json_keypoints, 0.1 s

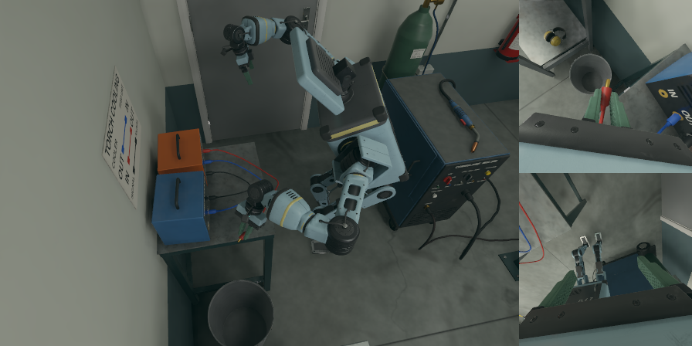R 498 -250 1131, -31 1 -95, 0 -100 -1, 110. L 496 475 938, 30 38 -87, 80 -60 1, 17. Base. Camera 412 1012 2049, 2 -60 -80, -100 -3 -1
{"right": {"points": [534.4, -251.2, 1245.2, 497.7, -185.4, 1131.4, 497.7, -315.4, 1130.5]}, "left": {"points": [459.8, 429.7, 1042.5, 510.7, 464.4, 937.9, 481.4, 486.4, 937.4]}, "base": [0.0, 0.0, 0.000]}

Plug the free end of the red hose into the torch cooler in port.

{"right": {"points": [534.3, -251.2, 1245.2, 497.7, -185.3, 1131.4, 497.7, -315.3, 1130.5]}, "left": {"points": [469.9, 413.8, 1037.4, 524.0, 446.1, 934.8, 510.9, 461.2, 934.6]}, "base": [0.0, 0.2, 0.000]}
